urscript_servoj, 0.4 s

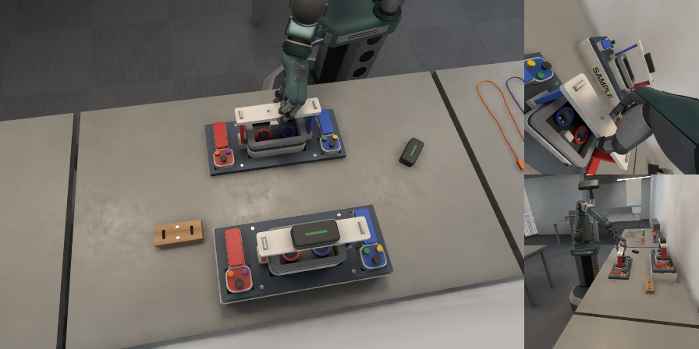R joints -54 15 109 13 -35, 405 455 170, 38 -6 -92, 16 99 0, 26, tips 14 17 125, 15 72 125, 7 45 63. Torso joints 487. Base. Camera 607 862 826, -15 -36 -92, -95 32 3
servoj([-0.9341, 0.2696, 1.8983, 0.2337, -0.6083])
rq_move(186)
set_thumb([0.014, 0.017, 0.125])
set_index([0.015, 0.072, 0.125])
set_middle([0.007, 0.045, 0.063])
set_torso([0.487])
set_base([0.000, 0.000, 0.0000])

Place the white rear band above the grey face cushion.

servoj([-0.9387, 0.2443, 1.8650, 0.2991, -0.6156])
rq_move(130)
set_thumb([0.015, 0.001, 0.125])
set_index([0.016, 0.090, 0.125])
set_middle([0.007, 0.044, 0.069])
set_base([0.000, 0.000, -0.0001])
